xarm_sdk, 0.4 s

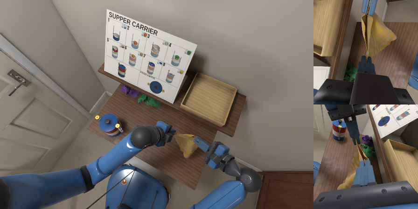R 489 -164 365, 33 80 -50, 84 0 54, 2. L 479 -46 337, 50 -36 -78, -85 -6 -52, 2. Base. Camera 293 -51 1037, 36 17 -92, 47 -88 2
right.set_servo_cartesian([488.5, -163.9, 365.1, 133.0, -42.5, 125.6])
right.set_gripper_position(19)
left.set_servo_cartesian([478.9, -46.4, 337.2, -146.7, -20.1, -98.5])
left.set_gripper_position(21)
base.move(0.0, 0.0, 0.0)

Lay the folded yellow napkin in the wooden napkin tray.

right.set_servo_cartesian([488.3, -166.0, 364.9, 130.0, -43.1, 128.8])
right.set_gripper_position(17)
left.set_servo_cartesian([481.8, -47.3, 354.2, -145.9, -13.0, -96.8])
left.set_gripper_position(28)
base.move(0.1, 0.0, 0.0)
